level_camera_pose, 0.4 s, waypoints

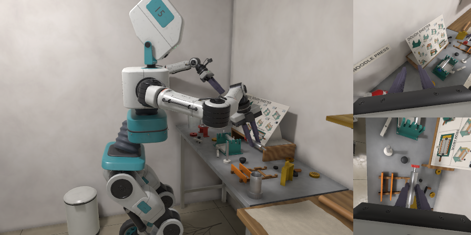R 351 397 1105, 37 93 9, 90 -37 22, 23. L 287 243 1638, 65 71 -28, -39 0 -92, 40. Base. Camera 536, 0 24 97, 100 1 0
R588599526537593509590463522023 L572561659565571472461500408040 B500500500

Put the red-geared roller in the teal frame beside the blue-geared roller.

R580592561559580515577440519001 L572561660
